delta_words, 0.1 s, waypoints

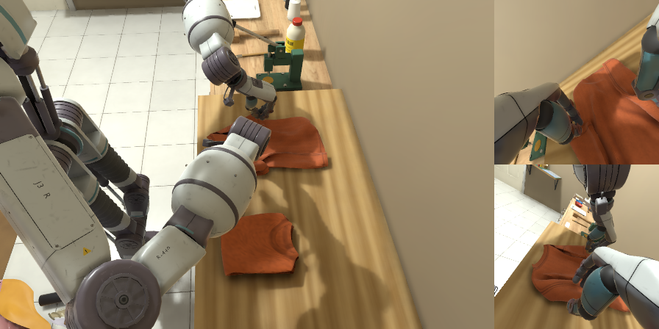R -1 846 660, -2 100 -2, 17 2 98, 36, tips 21 29 153, 30 86 155, 6 86 154. L 41 860 861, -2 99 14, -98 1 -21, 0, tips 21 -52 152, 30 -66 154, 6 -62 153. Base. Camera 922, 0 80 60, 100 0 0

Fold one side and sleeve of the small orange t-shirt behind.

R down 11 away 1 tipaway 1 ccw 8 close 1t500500500i500500500m500500500 L right 2 down 13 near 3 tipaway 1 ccw 1 tipright 1 open 1t500501500i501500500m500499500 B500500500
